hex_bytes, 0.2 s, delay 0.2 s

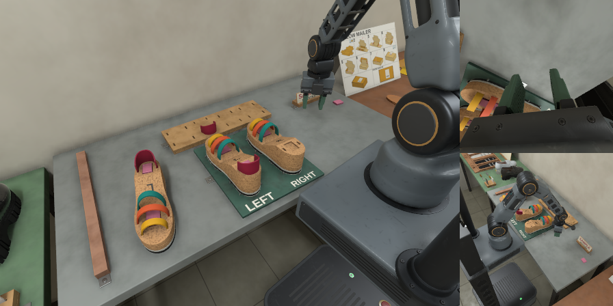R 261 443 750, 0 100 0, 98 0 -21, 41. Base. Camera 555, -3 66 75, 100 5 0

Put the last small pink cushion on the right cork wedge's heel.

A3D8CA8937F97F6A5090B800800800
